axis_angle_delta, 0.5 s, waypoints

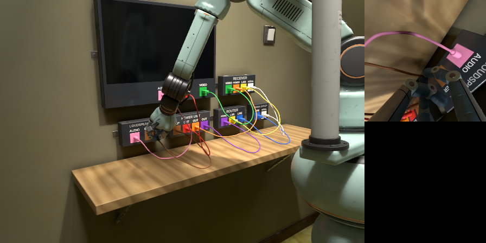R 507 299 885, 58 0 -81, 81 -1 58, 14, tips 0 28 102, 8 -1 141, -8 0 142. Base. Camera -368 763 1171, 81 -54 -22, -56 -83 -1

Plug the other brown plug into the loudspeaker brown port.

position: 0.8 -0.1 0.0; gripper: 1.5; thumb: 0.0 0.0 0.0; index: -1.5 -0.1 -0.8; middle: 1.8 -0.4 -1.2
base: 0.0 0.0 0.0
